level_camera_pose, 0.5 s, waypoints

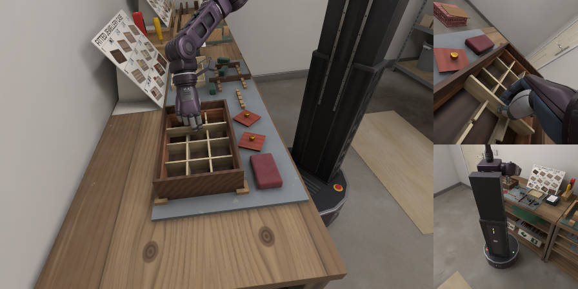R -85 387 501, -1 100 9, 11 9 -99, 2, tips 12 32 105, 20 46 106, 6 46 106, -8 35 52, -18 34 47. Base. Camera 1319, -5 68 73, 100 7 0
R479597375499600509511509401002t500500500i500500500m500500500r500500500l500500500 B500500500

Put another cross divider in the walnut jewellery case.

R479598374498600509511509401000t501505499i499498499m500498499l500499500
